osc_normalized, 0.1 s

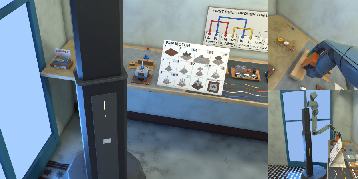R 440 -185 192, 0 0 -100, 87 -49 0, 62, tips 19 15 149, 30 97 150, 8 97 150, -13 49 80. Base. Camera -1432 219 1183, 78 -24 -58, -28 -96 1

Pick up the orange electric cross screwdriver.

[-0.004, 0.001, -0.037, 0.000, 0.000, 0.000, -0.08, 0.000, 0.000, 0.000, 0.000, 0.000, 0.000, 0.000, 0.000, 0.000, 0.000, 0.000, 0.000, 0.000, 0.000, 0.000]
